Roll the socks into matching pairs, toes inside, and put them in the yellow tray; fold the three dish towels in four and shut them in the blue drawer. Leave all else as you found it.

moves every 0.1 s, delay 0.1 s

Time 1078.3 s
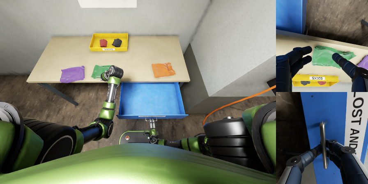C563 R534732291498527596499404527000t500497644i512508649m488508649e597641242 L441673365485590540402492481043t500531645i512470646m488471647e452646263 E500563

Ri500474486m500474486
R499498496
Rt500521488i500478489m500477489
Rt500518489i500483491m500483491
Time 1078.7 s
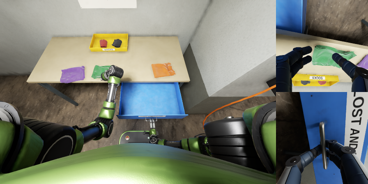C563 R534732293498527596499404527000t500498643i512503646m488503646e597641243 L441674369485590540402492481043t500531645i512470646m488471647e452646266 E500563

hold
Rt500516490i500482490m500482490
hold
hold
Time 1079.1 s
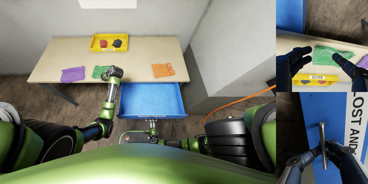C564 R534735292498526596499403526000t500497643i512503646m488503647e597644242 L441676367485590541402492481043t500531645i512470646m488471647e451650265 E500563

hold
R500499498t500515490i500483490m500483490
Ri500483491
Ri500484491m500484491
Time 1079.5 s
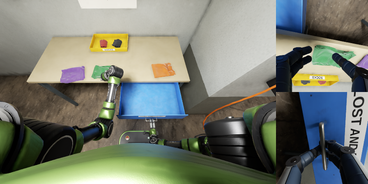C564 R534735292498526596499404526000t500497642i512502646m488502646e597644241 L441676366485590541402492481043t500531645i512470646m488471647e451650264 E500563

hold
hold
Rt500511493i500489494m500489494
Rt500502498i500497499m500497499
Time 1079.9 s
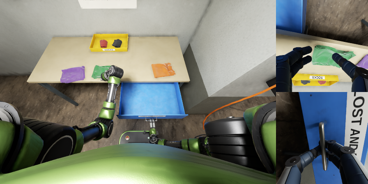C564 R534735293498526596499404526000t500497642i512502646m488502646e597644241 L441676367485590541402492481043t500531645i512470646m488471647e452650265 E500563

Rt500497500i500503501m500503501
Rt500496500i500504501m500504501
Rt500496500i500505500m500505500
Rt500496500i500504500m500504500
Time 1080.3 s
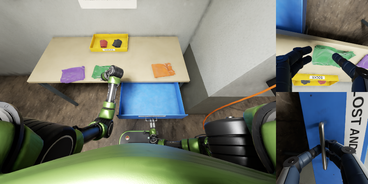C564 R534735293498526596499403526000t500493642i512506647m488506647e597644242 L441676367485590541402492481043t500531645i512470646m488471647e452650265 E500563

Rt500485502i500515499m500515499
Rt500477503i500520500m500520500
Ri500520500m500520500
hold
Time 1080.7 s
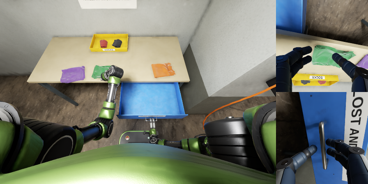C564 R534735293498526596499403526033t500473645i512523647m488523647e597644242 L441676367485590541402492481043t500531645i512470646m488471647e452650266 E500563

Rt500496501
hold
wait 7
R499500497
R499501495499499500500
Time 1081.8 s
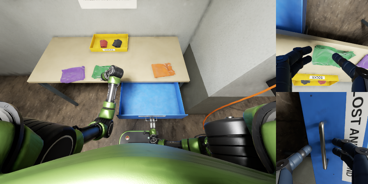C564 R534735293498526596499403526043t500469646i512530647m488530647e597644242 L441676367485590541402492481043t500531645i512470646m488471647e452650266 E500563

R498501492498499500500
R498501489497499500500
R498499487496499500500
R499498485496499500500
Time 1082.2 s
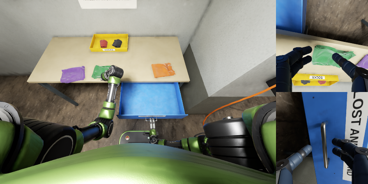C564 R533735291498528596499404528043t500469646i512530647m488530647e597644244 L441676367485590541402492481043t500531645i512470646m488471647e452650266 E500563

R500496485495500500500
R501494485494501500500
R503491487493503500500
R505486488492504500500
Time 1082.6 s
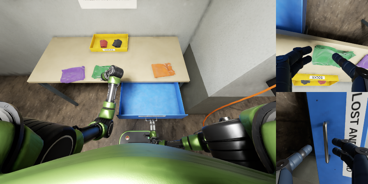C564 R533734286497534594499406534043t500469646i512530647m488530647e599643250 L441676367485590541402492481043t500531645i512470646m488471647e452650266 E500563

R504480491492504500500
R502474493491502500500
R499470495491500500500
R498468496491499500500
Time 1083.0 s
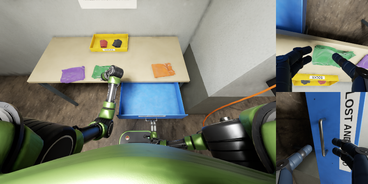C564 R535730283501541591500409541043t500469646i512530647m488530647e603641249 L441676367485590541402492481043t500531645i512470646m488471647e452650265 E500563

R498465498491498500500
R498462499491498501500
R500457500491499502500
R501454502491500503500
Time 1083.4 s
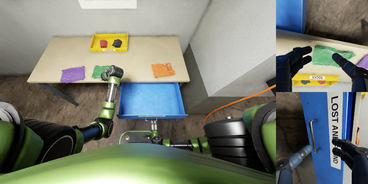C564 R534720282499550586500414550043t500469646i512530647m488530647e611636243 L441676367485590541402492481043t500531645i512470646m488471647e451650265 E500563

R501453504492499504500
R502453506493497504500
R504455508495493501500
R506459510496489498500
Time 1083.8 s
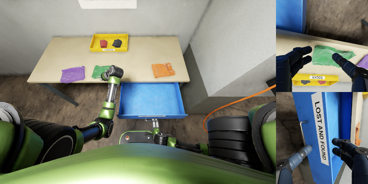C564 R534706283496558581502419559043t500469646i512530647m488530647e615631228 L441676367485590541402492481043t500531645i512470646m488471647e451650266 E500563

R505471511497485494500
R503486511498482491500
R497500515499480489500
R491510519500480488500
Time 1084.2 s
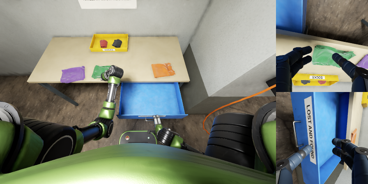C564 R536696287488562577491422562043t500469646i512530647m488530647e610628207 L441676367485590541402492481043t500531645i512470646m488471647e451650266 E500563

R485516525500480487500
R481520529501480487500
R479521533500481487500
R479521535500481487500
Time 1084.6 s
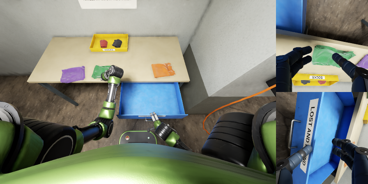C564 R532700294480564574468424557043t500469646i512530647m488530647e598634204 L441676367485590541402492481043t500531645i512470646m488471647e451650266 E500563

R479520537499482487500
R480518538499483488500
R481519541498483488500
R482519542498484487500t500492502
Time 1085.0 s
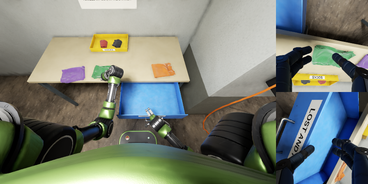C564 R526705305475568569447430549037t500476644i512530647m488530647e586642210 L441676367485590541402492481043t500531645i512470646m488471647e452650266 E500563

R483518543497484487500t500489502
R484516543497484487500t500489502
R485512545497484488500t500492501
R487507545497485488500t500499500
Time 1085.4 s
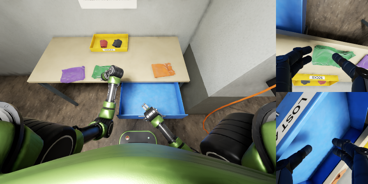C563 R517715324473574561429442539046t500467646i512530647m488530647e568653229 L439679373485590541402492482043t500531645i512470646m488471647e449653271 E500563

R490504545496485488500t500503499
R493502546495486487500
R495499547494486487500
R497496548493486486500
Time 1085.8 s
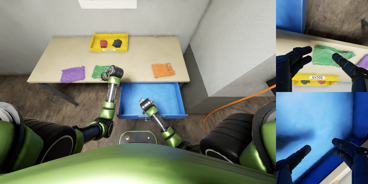C564 R517713331473580554418452530045t500468646i512530647m488530647e563652234 L441676367485590541402492481043t500531645i512470646m488471647e452650265 E500563

R498493548493486486500t500501500
R499491548493486486500
R500489546492487487500
R502486545491488487500
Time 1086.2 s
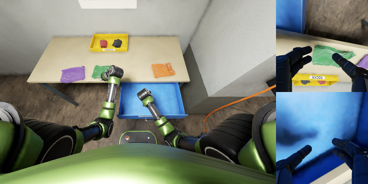C563 R513716351478587545408467520044t500469645i512530647m488530647e551656254 L439679372485590541402492482043t500531645i512470646m488471647e449653271 E500563

R505482544490489488500
R508479543490489488500
R510476542490489488500
R512473539489489488500
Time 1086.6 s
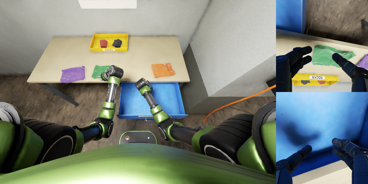C564 R515711365485593533402481510043t500469645i512530647m488530647e544653270 L439679372485590541402492482043t500531645i512470646m488471647e449653271 E500563

R513471537489490488500
R514470534488491489500
R515468532488492489500
R516466529488492490500
